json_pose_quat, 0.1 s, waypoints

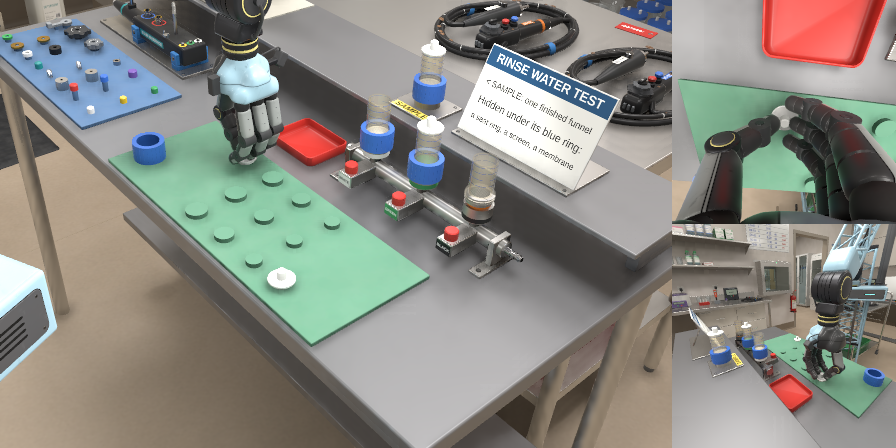R 792 32 892, 0 0 -100, -35 -94 0, 11, tips 0 -17 176, 30 10 177, 0 17 178, -30 9 177. Camera -231 -595 1626, 73 32 -60, 42 -91 4
{"arm": {"position": [0.792, 0.032, 0.892], "rotation": [0.001, 0.984, -0.179, 0.001], "gripper": 0.011, "thumb": [0.000, -0.017, 0.176], "index": [0.030, 0.010, 0.177], "middle": [0.000, 0.017, 0.178], "ring": [-0.030, 0.009, 0.177]}}

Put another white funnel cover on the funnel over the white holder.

{"arm": {"position": [0.796, 0.023, 0.922], "rotation": [-0.002, 0.983, -0.182, 0.001], "gripper": 0.000, "thumb": [0.000, -0.013, 0.175], "index": [0.030, 0.009, 0.177], "middle": [0.000, 0.012, 0.177], "ring": [-0.030, 0.008, 0.177]}}
